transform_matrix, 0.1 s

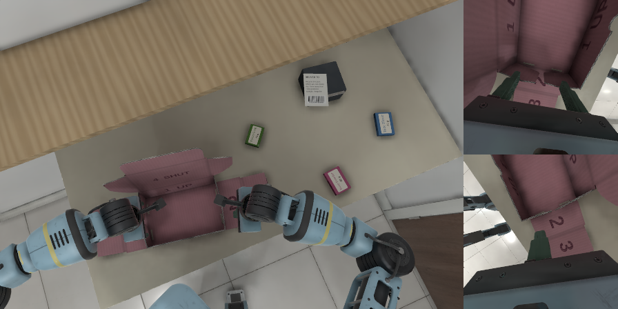R 423 -169 119, 0 26 -97, 99 -14 -4, 0. L 460 107 89, 3 0 -100, -100 -2 -3, 80. Base. Camera 365 -133 1069, 24 -5 -97, -18 -98 1
right matrix: 0.141 0.990 -0.001 0.423 0.955 -0.136 0.262 -0.169 0.259 -0.038 -0.965 0.119; gripper: 0.000
left matrix: 0.025 -0.999 0.031 0.460 -1.000 -0.025 0.003 0.107 -0.002 -0.031 -1.000 0.089; gripper: 0.080
base: 0.000 0.000 0.000

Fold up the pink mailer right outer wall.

right matrix: 0.370 0.928 -0.036 0.435 0.890 -0.343 0.301 -0.199 0.267 -0.143 -0.953 0.108
left matrix: 0.021 -1.000 -0.003 0.462 -1.000 -0.021 -0.001 0.109 0.001 0.003 -1.000 0.074; gripper: 0.081
